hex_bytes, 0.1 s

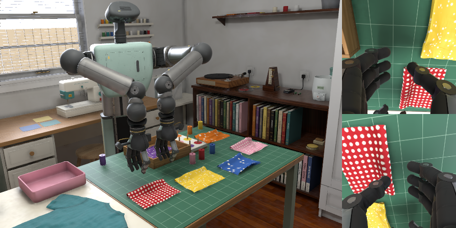R -144 536 1138, -1 100 0, -64 -1 77, 26, tips 0 -23 145, 23 22 147, 0 21 147, -23 22 147. L -32 534 1230, -1 100 0, 64 0 -77, 25, tips 0 22 145, 23 -22 147, 0 -21 147, -23 -21 147. Base. Camera 624, -1 27 96, 100 4 0

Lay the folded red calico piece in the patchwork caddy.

87B7CB8207F47F57ECCC480080080080080080080080080080080080077783882D800800800CBC800800800800800800800800800800800800800800800
